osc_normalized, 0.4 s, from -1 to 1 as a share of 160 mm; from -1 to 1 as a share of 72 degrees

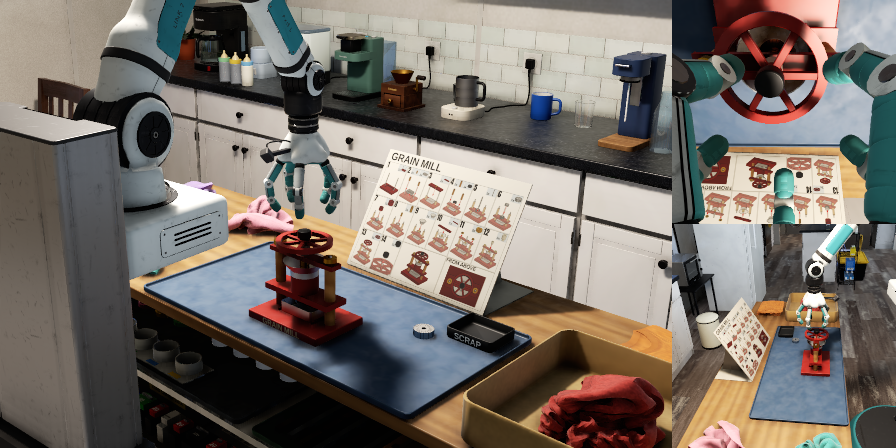R 531 57 260, 0 -1 -100, 85 52 0, 95, tips 0 -56 147, 52 -17 147, 32 45 147, -32 45 147, -52 -17 147. Base. Camera -710 -1021 804, 73 59 -34, 63 -78 0

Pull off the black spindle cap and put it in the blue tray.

[-0.012, -0.014, -0.005, 0.000, 0.000, 0.000, -0.13, 0.000, 0.021, -0.003, -0.021, 0.007, 0.000, -0.014, -0.021, 0.000, 0.014, -0.021, 0.000, 0.021, 0.006, 0.000, 0.000, 0.000, 0.000]
